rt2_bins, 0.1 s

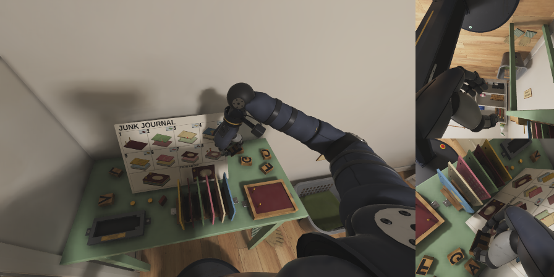R 451 -232 204, 9 -49 -87, -7 86 -50, 20, tips 15 23 124, 15 71 125, 6 45 62, -10 43 56, -22 42 51. L 143 88 -28, 41 -91 5, 44 25 87, 50, tips 15 -14 124, 21 -79 125, 4 -79 125, -12 -80 122, -27 -82 109. Base. Head -18 48. Camera 125 -25 673, 64 -21 -74, -31 -95 0

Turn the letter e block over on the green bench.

0 127 125 124 133 132 125 242 128 128 128 128 128 128 128 128 128 128 128 128 128 128 128 128 128 128 128 128 128 122 128 128 128 128 128 128 128 128 128 128 128 128 128 128 128 128 128 128 128 128
